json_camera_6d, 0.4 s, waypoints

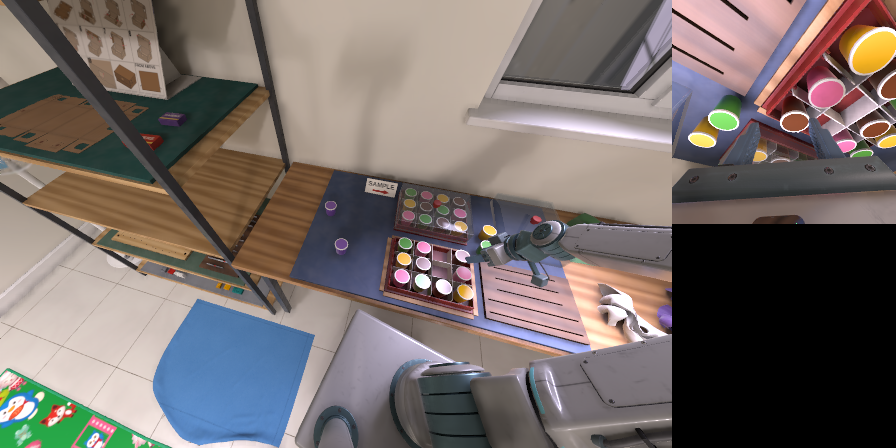R 444 97 697, -16 28 95, -90 35 -25, 61. Base. Camera 724, 0 -59 -81
{"arm": {"position": [0.444, 0.097, 0.697], "rotation": [0.401, 0.895, -0.195, -0.902, 0.349, -0.254], "gripper": 0.061}, "base": [0.000, 0.000, 0.000]}

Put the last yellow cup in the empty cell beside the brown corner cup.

{"arm": {"position": [0.556, 0.005, 0.780], "rotation": [0.567, 0.663, -0.489, -0.824, 0.459, -0.333], "gripper": 0.062}, "base": [0.000, 0.000, 0.000]}
